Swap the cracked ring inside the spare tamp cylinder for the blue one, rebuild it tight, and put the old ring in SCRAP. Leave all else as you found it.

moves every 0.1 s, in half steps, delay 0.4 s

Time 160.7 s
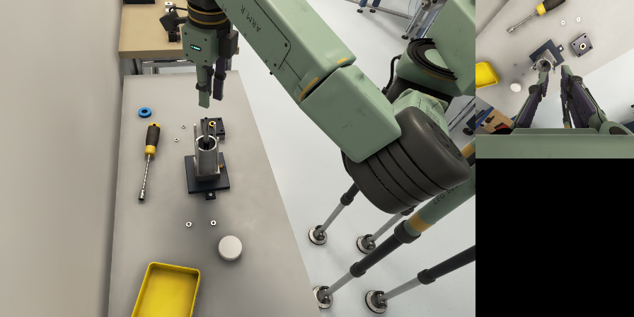C551 R492588358500600501544499590022e552556297

R499570502e516504488
R500558500e514500491
R500538500502500501485e505506496
R500518500
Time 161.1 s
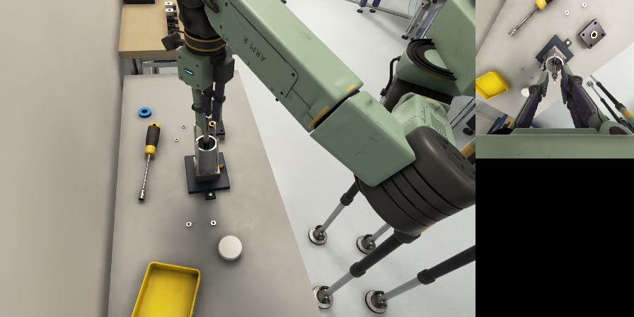C551 R491597352500600500556500583022e555562293

R500506500
hold
hold
hold
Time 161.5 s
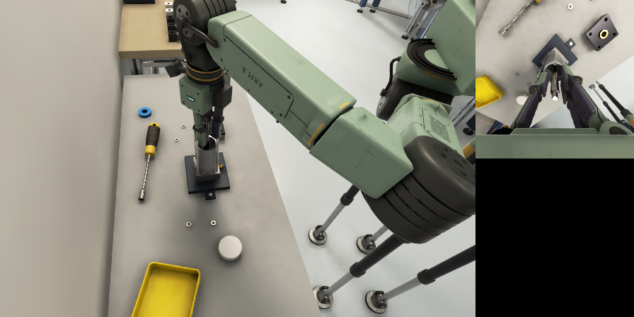C551 R491608352500600500556499583018e557562292

R500500500500500500497
R500500500500500500497
R500500500500500500497
R500500500500500500497
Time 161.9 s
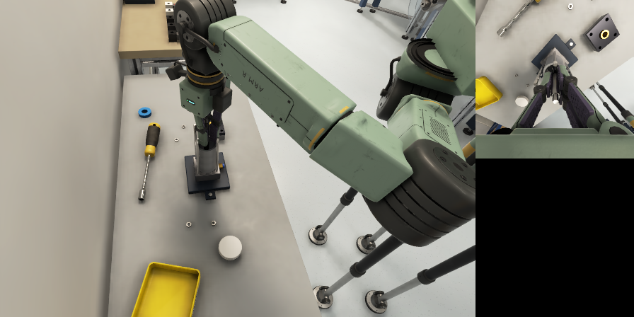C551 R491609352500600501556499583010e557563291

R500500500500500500497
R500500500500500500497
hold
hold
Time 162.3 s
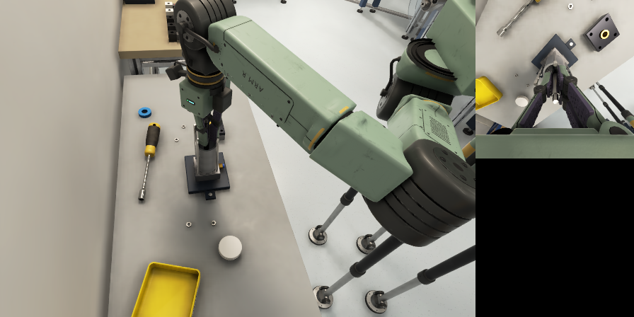C551 R491609352500600501556499583010e557563291

R500482500
R500462500
R501440503
R500424500
R500414500
R500412500
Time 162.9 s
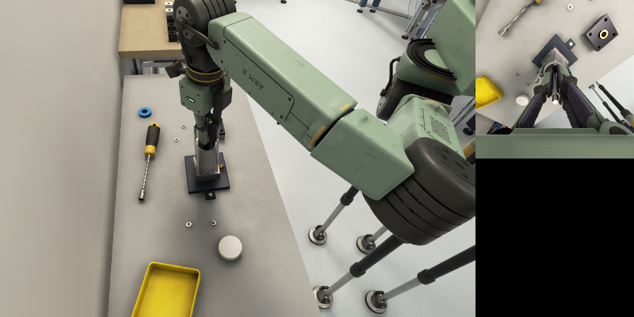C551 R491606352500600501556499583009e557562292

R500420500
R498436504
R496458520
R492476541
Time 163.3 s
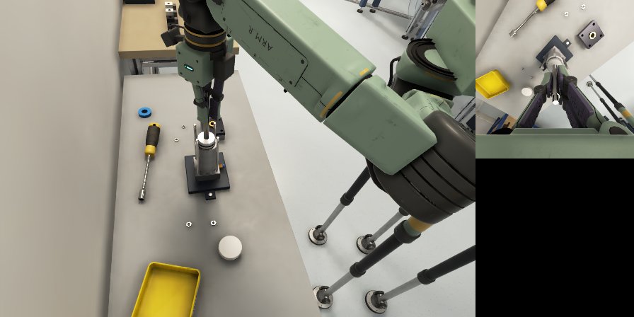C551 R491587353500600501556499583009e557553296

R484490571
R479502598
R475514614
R474522620
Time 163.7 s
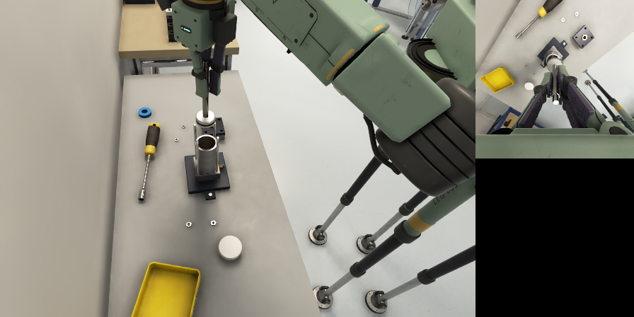C551 R491577357500600501556499583009e554547301

R476536616
R478550608e429534564
R478568600e428552557
R480586587
